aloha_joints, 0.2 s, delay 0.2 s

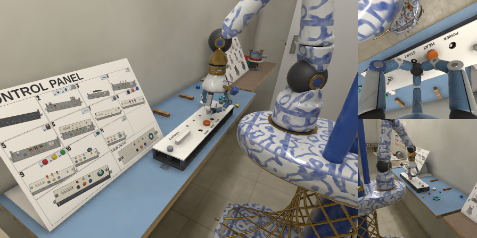R joints -36 5 -15 140 1 36 -14, 322 100 77, 0 -1 -100, 83 56 -1, 21, tips 0 -19 132, 15 8 132, -16 9 131. Torso joints 526. Base. Camera 72 783 433, 44 -76 -48, -86 -51 3
[-0.631, 0.082, -0.266, 2.436, 0.021, 0.633, -0.242, 0.14, 0.000, -0.019, 0.132, 0.015, 0.008, 0.132, -0.016, 0.009, 0.131, 0.526, 0.000, 0.000, 0.000]

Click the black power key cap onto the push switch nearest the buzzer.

[-0.827, 0.236, -0.234, 2.321, 0.097, 0.590, -0.008, 0.04, 0.000, -0.013, 0.128, 0.006, 0.003, 0.126, -0.007, 0.003, 0.125, 0.527, 0.000, 0.000, 0.000]
